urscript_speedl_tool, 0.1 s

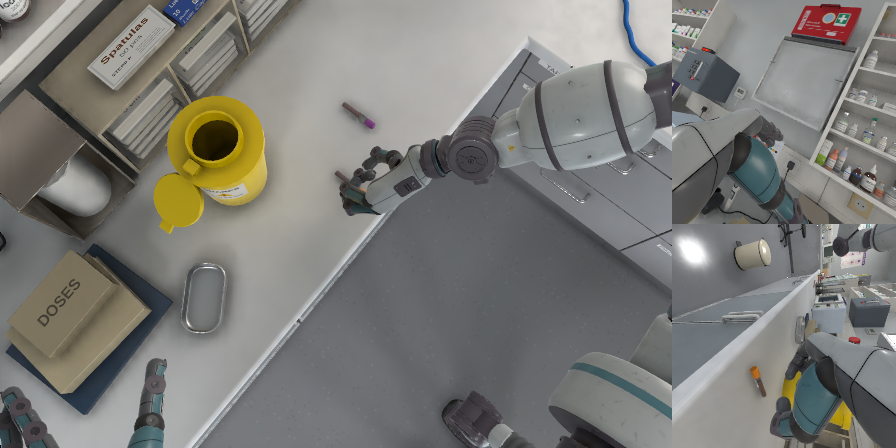R 22 1091 340, -58 65 49, -62 4 -79, 18, tips 24 31 133, 26 85 135, 8 54 93. L -272 673 -29, -37 32 87, 89 40 23, 119, tips 21 13 152, 30 -130 154, 6 -130 154. Camera 1153, -1 98 22, 100 1 0

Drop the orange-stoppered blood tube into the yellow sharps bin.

speedl(in_tool([0.060, 0.007, 0.075, -0.02, 0.12, 0.28]), a=5) # right
rq_move(216) # right
set_thumb([0.000, 0.000, 0.000]) # right
set_index([0.000, 0.000, 0.000]) # right
set_middle([0.000, 0.000, 0.000]) # right
speedl(in_tool([0.000, 0.000, 0.000, 0.00, 0.00, 0.00]), a=5) # left
rq_move(0) # left
set_thumb([0.000, 0.000, 0.000]) # left
set_index([0.000, 0.000, 0.000]) # left
set_middle([0.000, 0.000, 0.000]) # left
